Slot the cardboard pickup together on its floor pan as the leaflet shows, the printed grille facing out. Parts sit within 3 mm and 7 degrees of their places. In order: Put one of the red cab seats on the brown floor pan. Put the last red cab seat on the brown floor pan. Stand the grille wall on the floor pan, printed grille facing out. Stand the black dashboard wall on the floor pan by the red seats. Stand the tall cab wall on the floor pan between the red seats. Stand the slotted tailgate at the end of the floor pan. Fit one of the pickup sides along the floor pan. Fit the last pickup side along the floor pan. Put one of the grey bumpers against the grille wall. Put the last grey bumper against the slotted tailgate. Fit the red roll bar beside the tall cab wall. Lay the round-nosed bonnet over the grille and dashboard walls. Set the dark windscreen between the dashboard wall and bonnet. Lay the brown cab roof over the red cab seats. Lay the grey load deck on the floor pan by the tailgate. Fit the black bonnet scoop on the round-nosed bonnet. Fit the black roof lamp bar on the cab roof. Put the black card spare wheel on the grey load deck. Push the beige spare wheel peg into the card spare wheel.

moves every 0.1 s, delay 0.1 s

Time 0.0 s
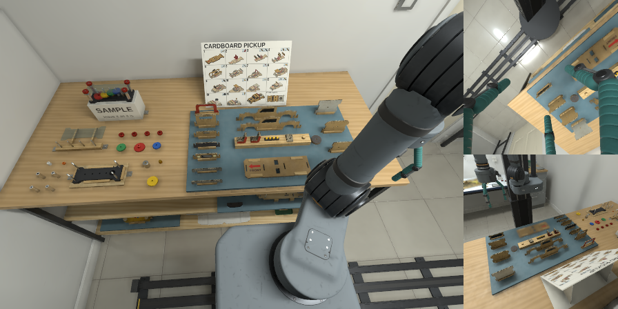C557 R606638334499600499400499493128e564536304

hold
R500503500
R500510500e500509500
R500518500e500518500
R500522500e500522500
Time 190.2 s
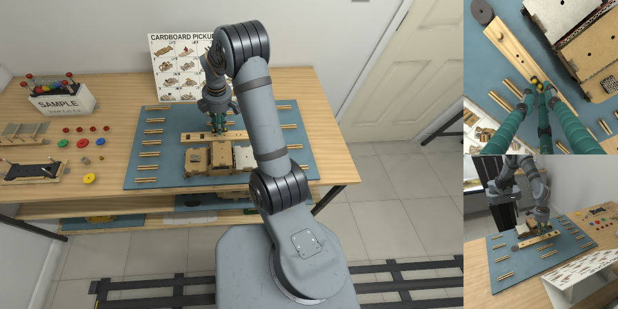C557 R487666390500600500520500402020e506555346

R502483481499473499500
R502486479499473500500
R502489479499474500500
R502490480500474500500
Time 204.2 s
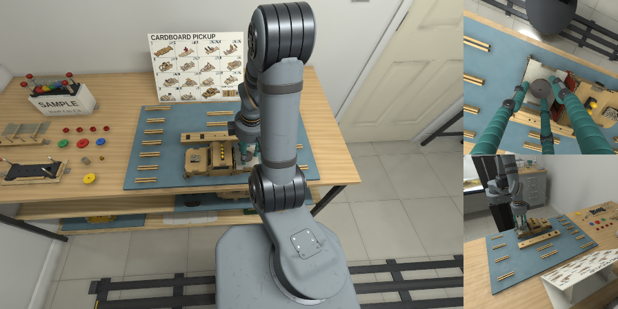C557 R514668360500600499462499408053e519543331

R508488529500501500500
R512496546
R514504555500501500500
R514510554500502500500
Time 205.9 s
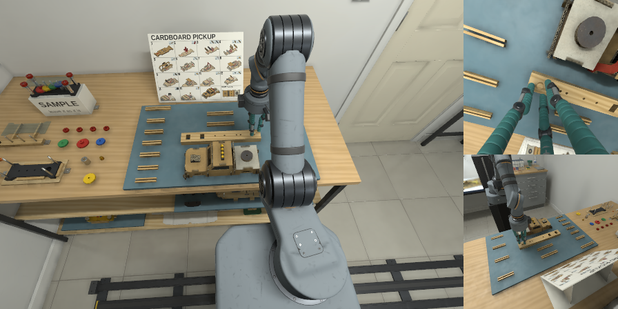C557 R523674394501600499458499409028e526558354

R500510500
R500506500
hold
hold
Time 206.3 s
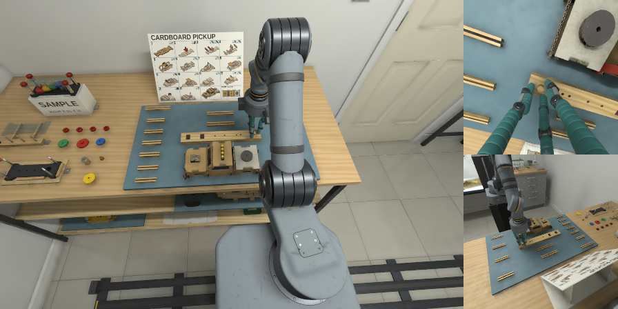C557 R523677394500600499458499409028e526559355

R500500500501500500482
hold
hold
hold
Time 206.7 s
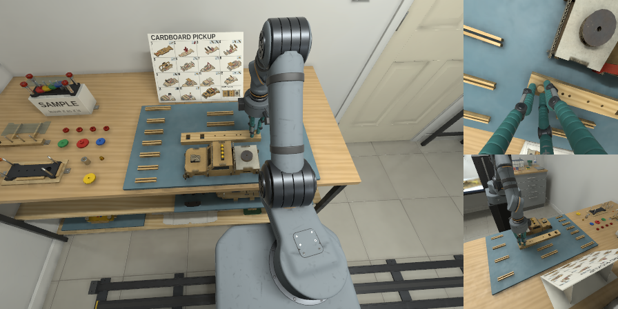C557 R523677394500600500458500409016e525559355

hold
hold
hold
hold
R500494500
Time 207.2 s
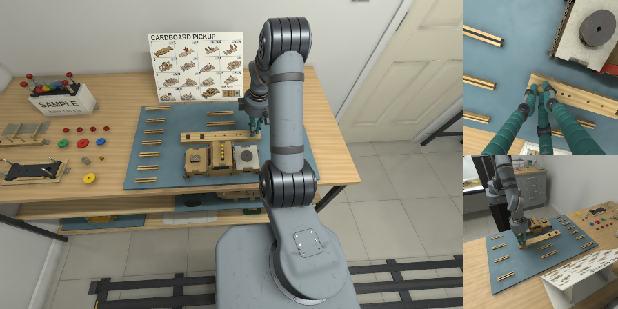C557 R523677394500600500458500409015e525559355

R500487500
R500482500
R500480498
R497479491499499500500
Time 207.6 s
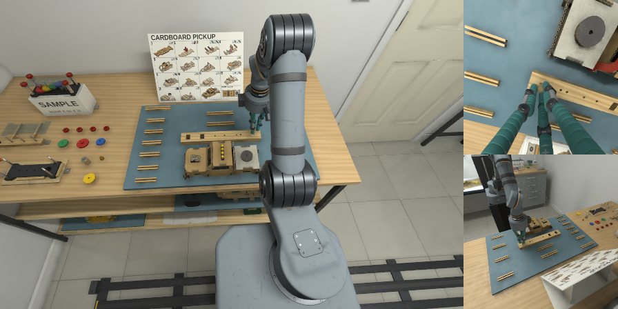C557 R523670393500600500458500409015e526555351

R494479480
R491480468500499500500
R489481459500499500500
R488484455499498500500
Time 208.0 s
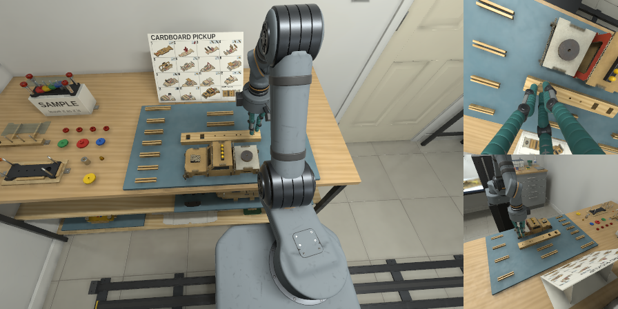C557 R519661381500600501459501409015e524546338

R487488454
R489493459498499500500
R491498467
R494505479499499500500
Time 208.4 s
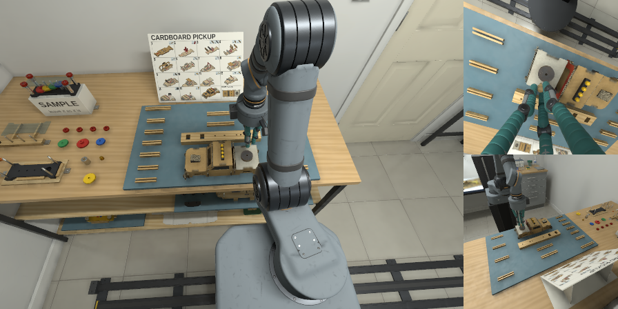C557 R515657363500600500461500408015e522539324

R497510491
R500507498
R500502500
hold
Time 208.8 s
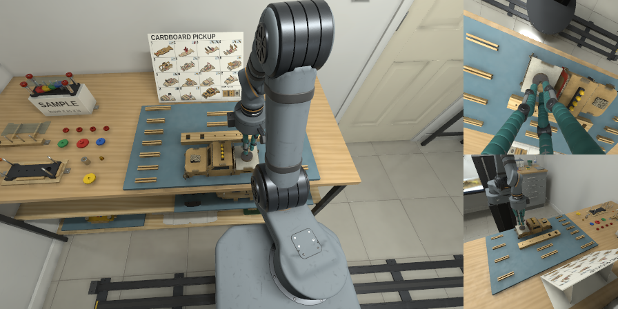C557 R514660360500600500462500408015e521540325

hold
hold
hold
hold
hold
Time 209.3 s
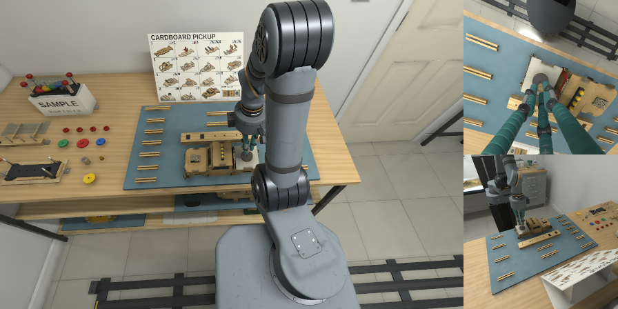C557 R514660360500600500462500408015e521540325

hold
R500502500
R501504500
R501505500
R500504500
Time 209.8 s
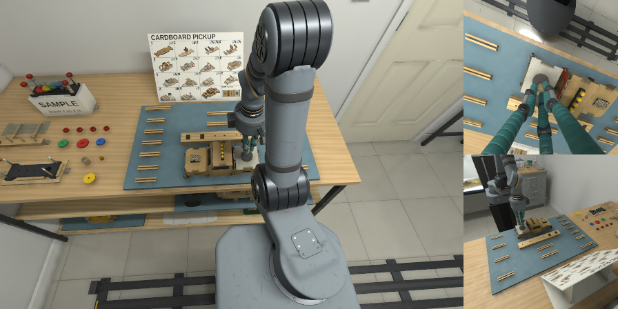C557 R514661360500600500462500408015e521540326

R500503500
R500503500
R500504500
R500504501
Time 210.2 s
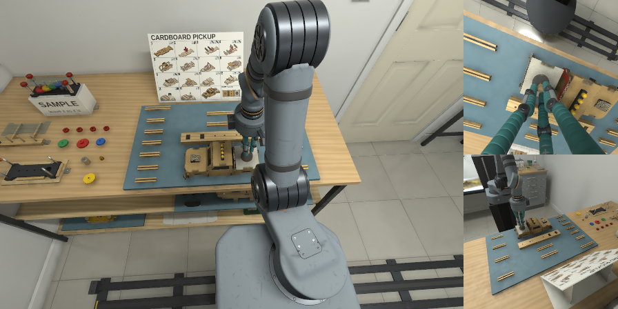C557 R514663360500600500462500408015e520541327

R500505500
R500505500
R500504500
R500503500
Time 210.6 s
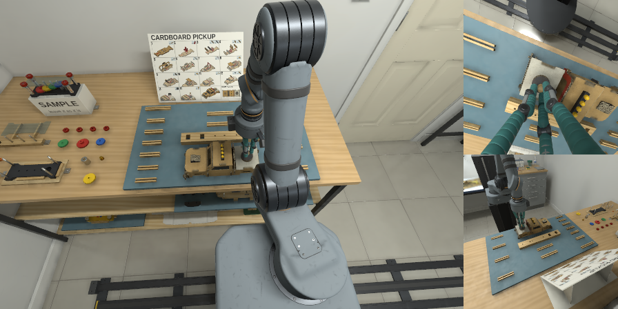C557 R514665361500600500462500408015e520542329

R500504500
R500505500
R500505500
R500504500
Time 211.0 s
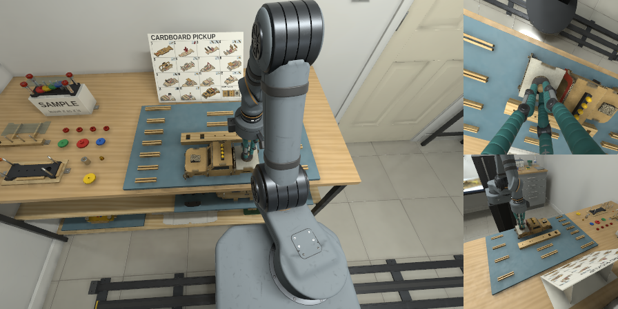C557 R514667361500600500462500408015e520542331

R500503500
R500502500
hold
hold
R500501500499500500510
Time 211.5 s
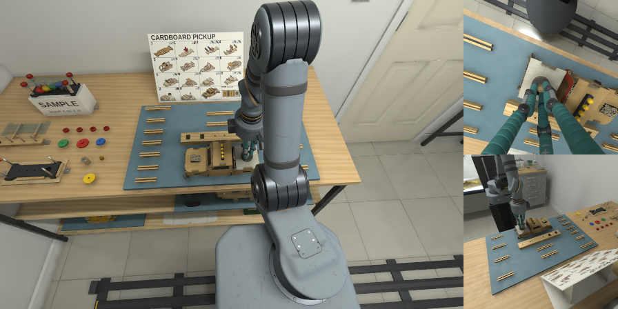C557 R514668361500600500462500408015e519543332

R500501500499500500508
hold
R500500500
hold
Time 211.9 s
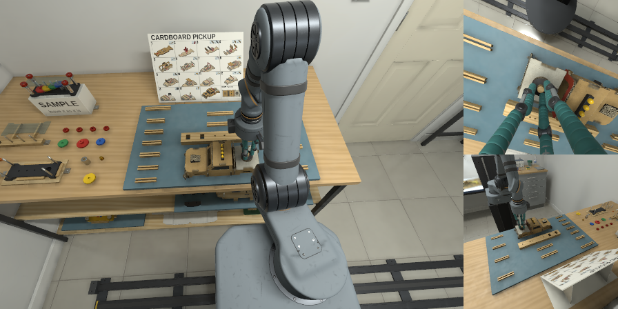C557 R514668361500600499462499408023e519543332

hold
hold
R500492500
R499484500500500500540
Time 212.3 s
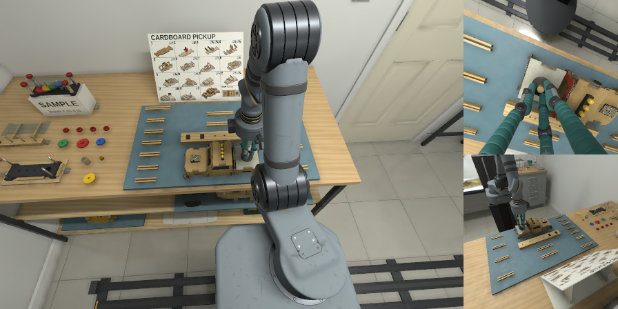C557 R514667360500600499462499408023e520542331

R499476499500500500540
R500470500500500500540e502491473
R500465500500500500539
R499463500
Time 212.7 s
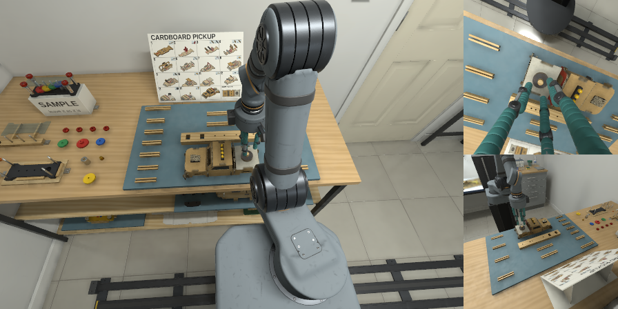C557 R514653360500600500462500408048e521538319

R500470500
R501481500
R500491501
hold
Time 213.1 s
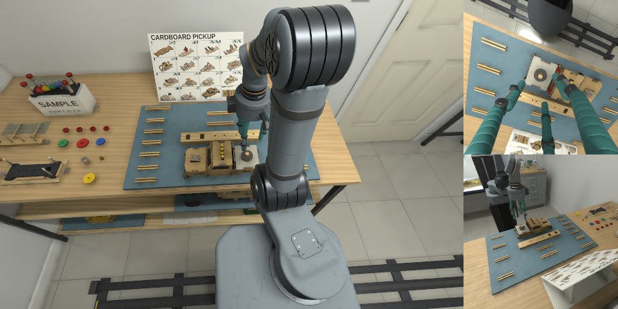C557 R514644361500600500462500408070e523537313

hold
hold
hold
hold
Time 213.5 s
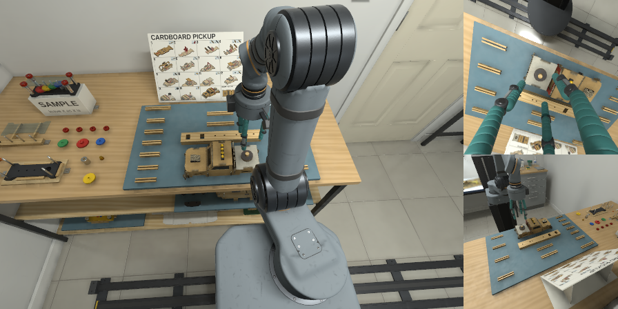C557 R514644361500600499462500408070e523537313

hold
hold
hold
hold
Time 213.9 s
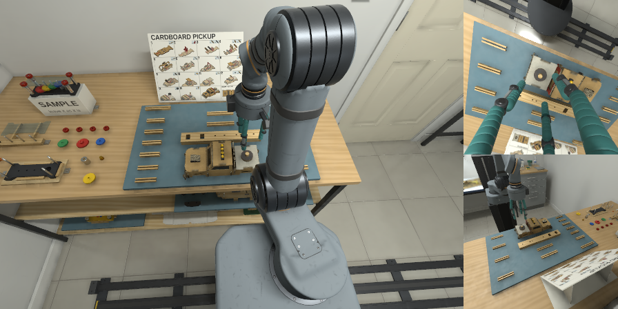C557 R514644361500600499462500408070e523537313

done
